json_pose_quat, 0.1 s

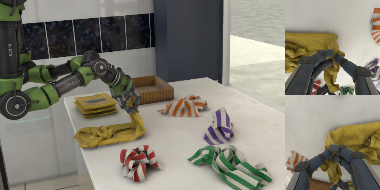R 494 -103 130, 31 10 -95, -95 7 -30, 0, tips 0 -9 145, 12 3 146, -12 4 146. L 494 18 129, 30 -10 -95, 95 6 30, 0, tips 0 12 147, 12 -5 147, -12 -4 147. Base. Camera 137 -1485 644, 27 91 -30, 95 -30 -5
{"right": {"position": [0.494, -0.103, 0.130], "rotation": [0.147, -0.679, 0.716, -0.073], "gripper": 0.000, "thumb": [0.000, -0.009, 0.145], "index": [0.012, 0.003, 0.146], "middle": [-0.012, 0.004, 0.146]}, "left": {"position": [0.494, 0.018, 0.129], "rotation": [0.146, 0.681, 0.715, 0.068], "gripper": 0.000, "thumb": [0.000, 0.012, 0.147], "index": [0.012, -0.005, 0.147], "middle": [-0.012, -0.004, 0.147]}, "base": [0.000, 0.000, 0.000]}

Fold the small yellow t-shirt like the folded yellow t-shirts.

{"right": {"position": [0.475, -0.103, 0.134], "rotation": [0.158, -0.677, 0.714, -0.083], "thumb": [0.000, 0.015, 0.131], "index": [0.012, -0.014, 0.137], "middle": [-0.012, -0.015, 0.136]}, "left": {"position": [0.474, 0.018, 0.133], "rotation": [0.156, 0.677, 0.715, 0.079], "thumb": [0.000, -0.016, 0.131], "index": [0.012, 0.013, 0.137], "middle": [-0.012, 0.016, 0.136]}}
